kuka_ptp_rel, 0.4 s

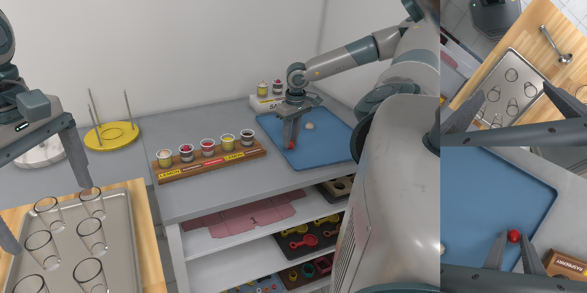R joints 58 108 -81 119 -93 67 -133, 300 -625 31, 0 0 -100, 56 83 0, 29. L joints 107 30 -82 103 -71 103 -104, 551 112 315, 0 0 -100, 0 100 0, 128. Torso joints 695. Base. Camera 182 308 637, 33 -76 -56, -93 -37 -4

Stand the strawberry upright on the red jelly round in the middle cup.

R: PTP_REL {A1 4.36, A2 -0.90, A3 10.28, A4 0.82, A5 5.44, A6 13.30, A7 1.58}
R: GRIP(28.7)
L: PTP_REL {A1 0.00, A2 -0.07, A3 -0.01, A4 -0.18, A5 0.00, A6 0.05, A7 -0.10}
